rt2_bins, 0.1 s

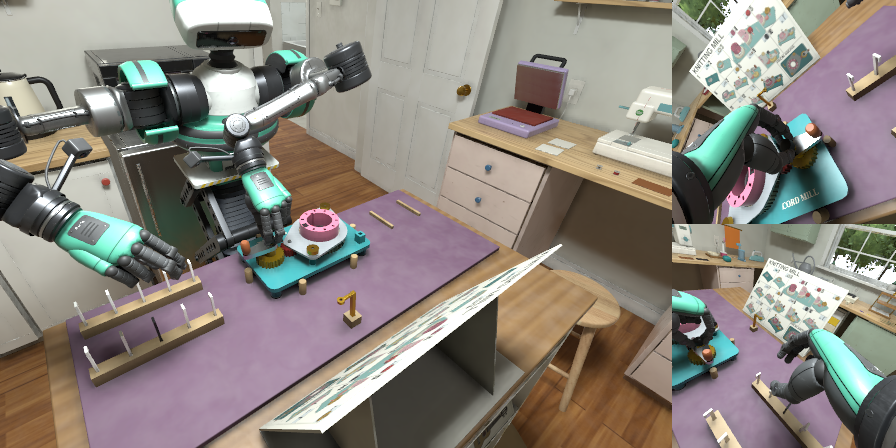R 523 -330 179, -1 46 -89, 88 43 21, 37, tips 15 21 124, 24 73 126, 6 72 125, -10 40 66, -21 39 59. L 466 -122 113, 7 4 -100, -100 0 -7, 12, tips 15 -33 124, 24 -59 125, 6 -61 124, -10 -43 56, -22 -42 51. Base. Camera 1005 -380 558, -64 52 -57, 61 79 4

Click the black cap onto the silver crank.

0 128 128 128 128 128 128 158 128 128 128 128 128 128 128 128 128 128 128 128 128 128 128 128 128 126 128 128 128 255 128 128 128 128 128 128 128 128 128 128 128 128 128 128 128 128 128 128
